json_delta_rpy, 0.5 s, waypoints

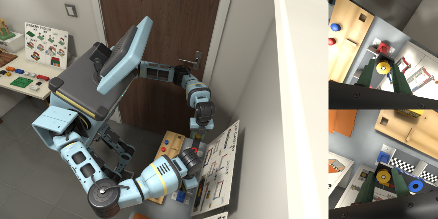R 570 -203 158, 0 0 -100, -60 80 0, 35. L 570 78 156, 0 0 -100, 96 29 0, 35. Base. Camera 581 -594 1030, -20 66 -73, 94 33 4

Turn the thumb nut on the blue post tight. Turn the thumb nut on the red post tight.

{"right": {"position": {"x": 0.2, "y": 0.1, "z": -0.6}, "rotation": {"roll": 0.0, "pitch": 0.1, "yaw": -11.3}, "grip": 0.00}, "left": {"position": {"x": 0.5, "y": -0.2, "z": 0.4}, "rotation": {"roll": 0.0, "pitch": 0.0, "yaw": -11.5}, "grip": 0.00}, "base": {"forward": -0.1, "left": -0.2, "turn_left": 0.0}}
